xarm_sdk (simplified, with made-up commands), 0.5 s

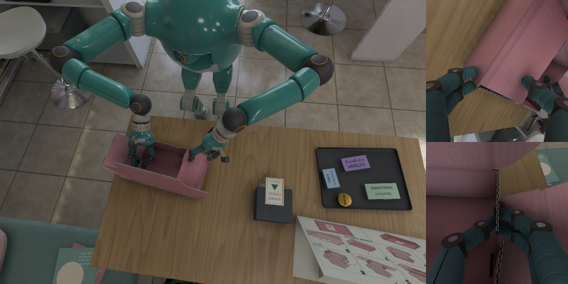R 640 -105 45, 69 -3 -72, -1 -100 4, 0, tips 0 -7 146, 12 8 148, -12 8 146. L 588 118 81, 28 -45 -85, 45 -72 53, 61, tips 0 43 146, 12 -34 146, -12 -37 146. Base. Camera 832 247 891, -35 -11 -93, -17 98 -5
right.set_servo_cartesian([640.4, -105.3, 45.1, 176.9, -43.6, 1.7])
right.set_gripper_position(0)
right.move_thumb(0.0, -7.2, 146.0)
right.move_index(11.5, 8.3, 147.6)
right.move_middle(-11.5, 7.5, 146.1)
left.set_servo_cartesian([587.8, 118.0, 80.7, 148.3, 0.2, 31.9])
left.set_gripper_position(413)
left.move_thumb(0.0, 43.2, 145.7)
left.move_index(11.5, -33.7, 146.3)
left.move_middle(-11.5, -36.7, 146.2)
base.move(0.0, 0.0, 0.0)

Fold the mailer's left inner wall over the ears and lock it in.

right.set_servo_cartesian([640.4, -105.0, 40.3, 176.8, -42.9, 2.0])
right.move_thumb(0.0, 3.1, 141.7)
right.move_index(11.5, -3.5, 142.8)
right.move_middle(-11.5, -0.7, 142.3)
left.set_servo_cartesian([589.5, 115.2, 71.9, 158.3, 0.6, 31.2])
left.set_gripper_position(404)
left.move_thumb(0.0, 43.3, 145.7)
left.move_index(11.5, -33.1, 146.3)
left.move_middle(-11.5, -35.9, 146.2)
